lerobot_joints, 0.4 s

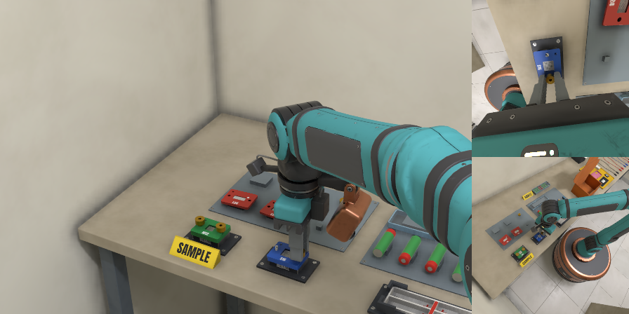R joints -4 -7 117 0 70 133, 566 32 44, 0 0 -100, 77 -63 0, 17. Camera -350 348 806, 83 -20 -51, -25 -97 -4
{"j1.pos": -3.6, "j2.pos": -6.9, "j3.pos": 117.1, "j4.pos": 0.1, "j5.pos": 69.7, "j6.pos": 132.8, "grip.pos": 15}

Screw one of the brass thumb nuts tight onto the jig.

{"j1.pos": -3.5, "j2.pos": -6.8, "j3.pos": 117.0, "j4.pos": 0.1, "j5.pos": 69.8, "j6.pos": 144.0, "grip.pos": 8}
